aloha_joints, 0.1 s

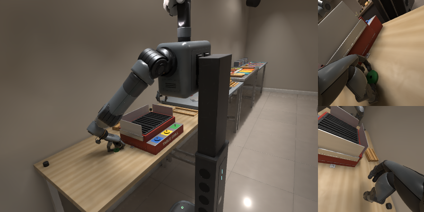R joints 4 51 0 88 83 -72 -59, 506 -433 169, 0 0 -100, 58 81 0, 39, tips 16 19 124, 26 74 125, 6 75 125, -13 40 67. L joints 29 34 -48 67 90 -69 -109, 475 172 0, 9 -8 -99, 51 86 -2, 21, tips 17 -20 107, 26 -72 108, 6 -44 71, -13 -41 63. Torso joints 875. Base. Camera -381 810 656, 57 -75 -33, -81 -58 -6
[0.503, 0.598, -0.841, 1.168, 1.569, -1.210, -1.910, 0.22, 0.017, -0.020, 0.107, 0.026, -0.072, 0.108, 0.006, -0.044, 0.071, -0.013, -0.041, 0.063, 0.069, 0.894, 0.000, 1.530, 1.441, -1.257, -1.038, 0.41, 0.016, 0.019, 0.124, 0.026, 0.074, 0.125, 0.006, 0.075, 0.125, -0.013, 0.040, 0.067, 0.875, 0.000, 0.000, 0.000]

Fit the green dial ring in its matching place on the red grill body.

[0.503, 0.595, -0.841, 1.160, 1.570, -1.210, -1.915, 0.06, 0.018, -0.023, 0.107, 0.026, -0.068, 0.108, 0.006, -0.044, 0.068, -0.013, -0.041, 0.060, 0.072, 0.894, -0.001, 1.528, 1.441, -1.257, -1.038, 0.41, 0.016, 0.019, 0.124, 0.026, 0.074, 0.125, 0.006, 0.075, 0.125, -0.013, 0.040, 0.067, 0.875, 0.000, 0.000, 0.000]
